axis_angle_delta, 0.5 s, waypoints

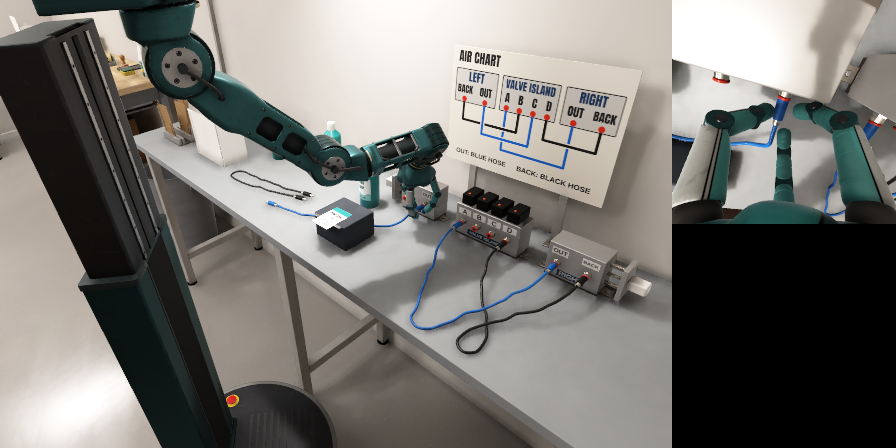R 556 238 918, 11 5 -99, 41 -91 0, 28, tips 0 -22 152, 18 10 153, -21 12 153. Base. Camera 288 -788 1575, 3 83 -55, 99 -8 -7

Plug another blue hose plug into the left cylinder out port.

position: -0.4 -0.3 1.0; gripper: 3.4; thumb: 0.0 -0.5 0.0; index: 0.5 0.3 0.0; middle: -0.1 0.2 -0.1
base: 0.0 0.0 0.0
